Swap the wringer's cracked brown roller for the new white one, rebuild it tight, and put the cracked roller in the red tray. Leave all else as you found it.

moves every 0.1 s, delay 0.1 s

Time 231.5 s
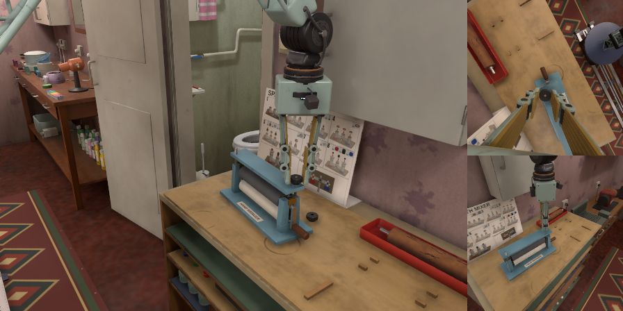C522 R540603468500600500401500517031e467441417

R500500500500529500500
R500500500500512499500
R500500500500504500500
hold
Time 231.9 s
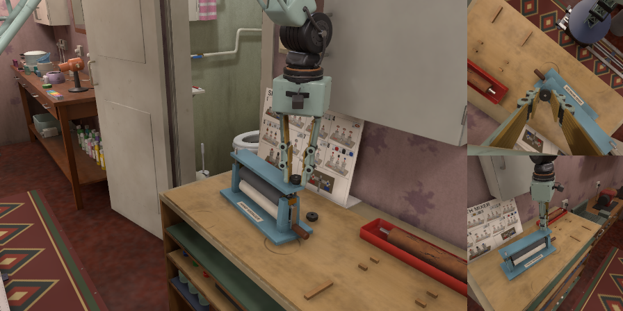C522 R540603468500600500408500540030e467441417

R500500500500502500518
hold
hold
hold
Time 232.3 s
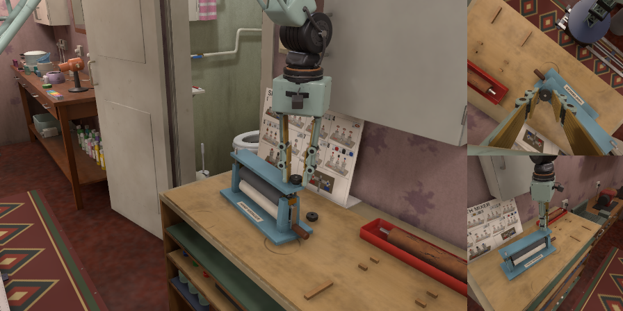C522 R540603468500600500409500541043e466441417

R500499500500500500500
R500490500500498500500
R500478500500494500500
R502467501500484500500
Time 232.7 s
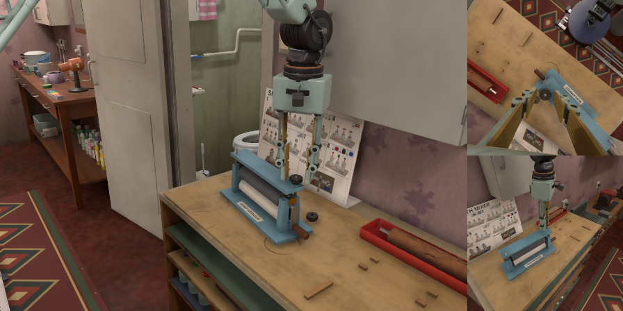C522 R540599468500600500407500538048e465439416

R505463504500471500500
R510469509500464500500
R514481514500463501500
R519496518499462501500
